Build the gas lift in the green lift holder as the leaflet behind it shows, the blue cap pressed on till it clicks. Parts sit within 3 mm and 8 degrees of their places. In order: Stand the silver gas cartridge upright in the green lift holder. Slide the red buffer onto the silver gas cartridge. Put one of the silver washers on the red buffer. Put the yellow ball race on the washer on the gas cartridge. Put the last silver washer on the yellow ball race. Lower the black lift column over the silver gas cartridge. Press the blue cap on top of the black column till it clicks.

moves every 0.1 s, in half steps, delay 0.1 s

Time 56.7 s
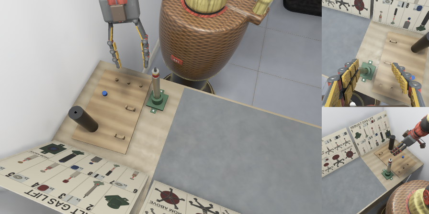C566 R475615338506589454400506499074e527473403

R409552464483526506500
R411554463485526507500
R412556467484528509500
R412558469484530511500
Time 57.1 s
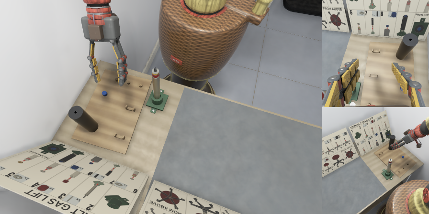C566 R456626330496583444401506516074e513485397

R415560475484530513500e445568472
R418556480485528515500
R431552483488522513500
R456540483493514507500
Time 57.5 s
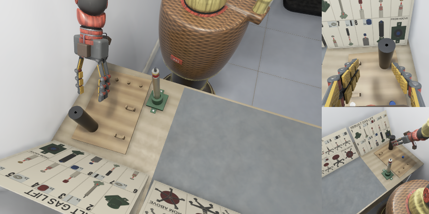C566 R438638324479575438406502534074e503498393

R481522486497506505500
R496508491
R502500498
hold
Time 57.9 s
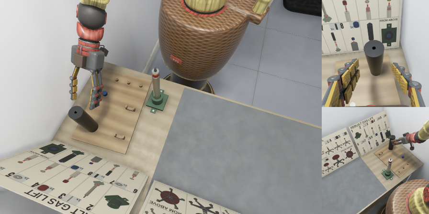C566 R431644321473572436408500539074e501506391

hold
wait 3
R504496499
hold
hold
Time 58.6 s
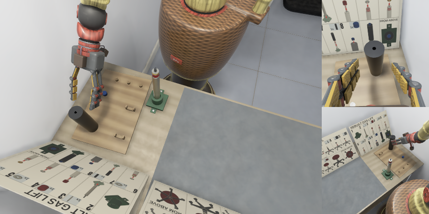C566 R431644321473572436408500539074e501506391

hold
R498510492
R492524481
R488536470
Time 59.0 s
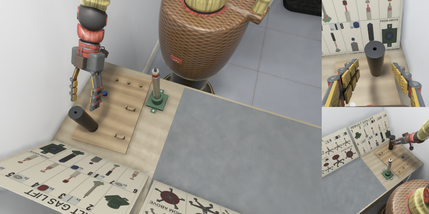C566 R431645320473572437408500540074e501507391

R485538464500500502500
R486542464e475544466
R489538466e471538469
R490526473
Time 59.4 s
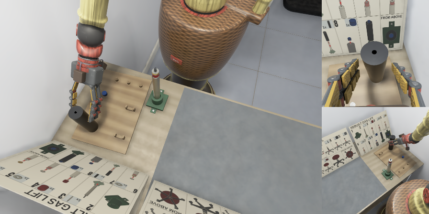C566 R427654312473573437408500540074e496515385

R495514485
R499504494
hold
hold
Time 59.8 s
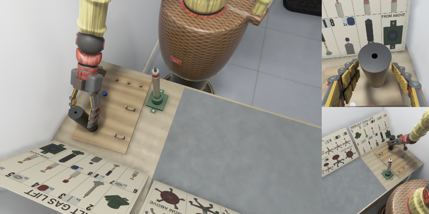C566 R426658309472572437408500540074e493519382

hold
R500496500500500500460
R500496502500500500460
R502496502500500500460
R502498502
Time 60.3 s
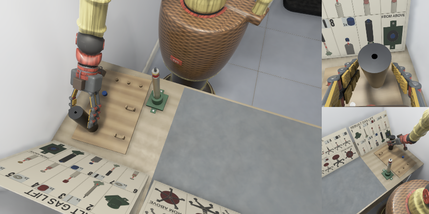C566 R426658309472572437408499540073e493519382

R502498502500500500460
R502498502500500500460
R502496502500500500460
R502496502500500500490
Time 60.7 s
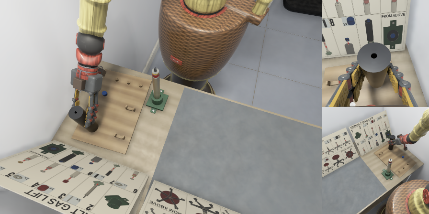C566 R426658309472572437408500540049e493519382

R502494502500500500490
R502484502500500500490
R502470502
R511444506500498502500
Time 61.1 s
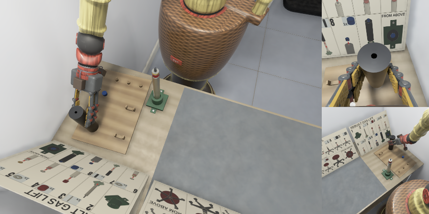C566 R427657309473573437408500540049e493519382

R528424517500494502500
R549412529498488500500
R567414537498480500500
R573420538498476500500
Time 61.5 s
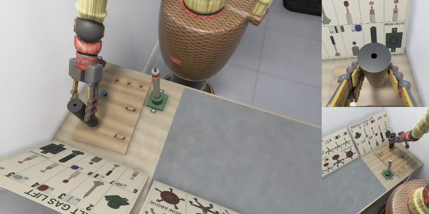C566 R431645312474573436407499536049e500508387

R575422536498476500500
R577422535500478500500
R579420535500478500500
R578418533500478500500
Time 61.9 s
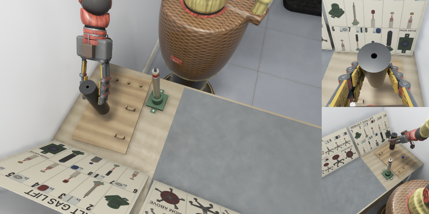C566 R446630320484572433402498521049e511495395

R578420531498480498500
R577418529498480498500
R577418529500480498500
R577418529500480500500
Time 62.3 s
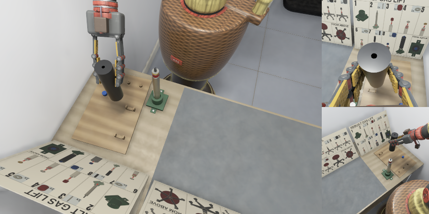C566 R462614326493572431400499508049e525483404

R580420531500480500500
R582424530500478500500
R582428532500474498500
R579448535500472498500
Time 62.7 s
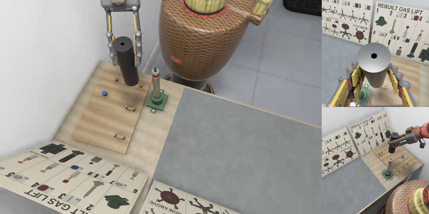C566 R478599332502572431400498495049e543475412

R571470537502474498500
R555490530502482498500
R537498521
R519502512
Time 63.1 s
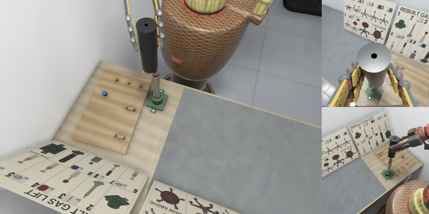C566 R492593339513573433402499479049e554473417

R507500507
R501498504
hold
hold
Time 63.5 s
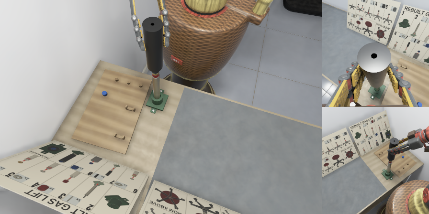C566 R495594340515573433402499478049e555474418

hold
hold
hold
R497496505
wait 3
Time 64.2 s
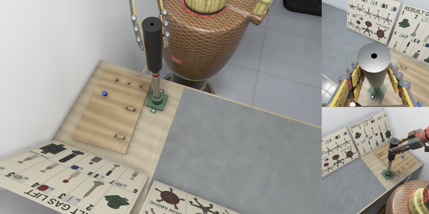C566 R495594340515573433403499478049e555474418

R501504504e484492491
R501514504e477494488
R501518504e477500488
R498516502e486506493
